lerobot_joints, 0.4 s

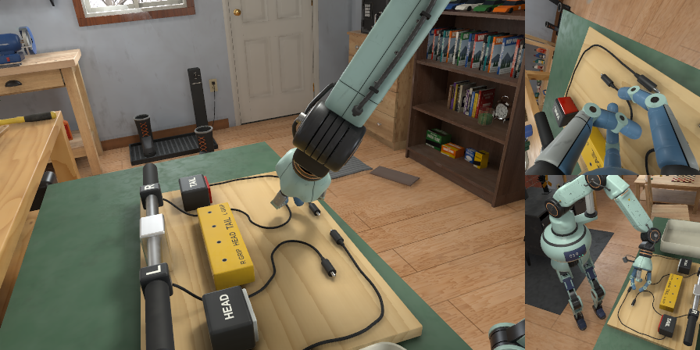R joints -28 45 91 -65 55 -47, 568 114 66, 39 -59 -71, -39 59 -70, 27, tips 0 29 102, 15 9 147, -15 9 147. Torso joints 288. Base. Camera 383 753 440, 32 -84 -45, -95 -31 -8
{"j1.pos": -27.8, "j2.pos": 45.4, "j3.pos": 91.2, "j4.pos": -65.2, "j5.pos": 54.7, "j6.pos": -47.5, "grip.pos": 19, "thumb_x.pos": 0.0, "thumb_y.pos": 28.9, "thumb_z.pos": 102.5, "index_x.pos": 15.2, "index_y.pos": 9.0, "index_z.pos": 146.6, "middle_x.pos": -15.3, "middle_y.pos": 9.1, "middle_z.pos": 146.6, "t1.pos": 288.0, "forward.pos": 0.0, "left.pos": 0.0, "turn_left.pos": 0.0}

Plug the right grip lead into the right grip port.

{"j1.pos": -26.1, "j2.pos": 46.3, "j3.pos": 90.6, "j4.pos": -66.5, "j5.pos": 53.2, "j6.pos": -47.9, "grip.pos": 19, "thumb_x.pos": 0.0, "thumb_y.pos": 28.3, "thumb_z.pos": 102.1, "index_x.pos": 15.9, "index_y.pos": 9.1, "index_z.pos": 147.3, "middle_x.pos": -15.9, "middle_y.pos": 9.1, "middle_z.pos": 147.3, "t1.pos": 288.0, "forward.pos": 0.0, "left.pos": 0.1, "turn_left.pos": 0.0}
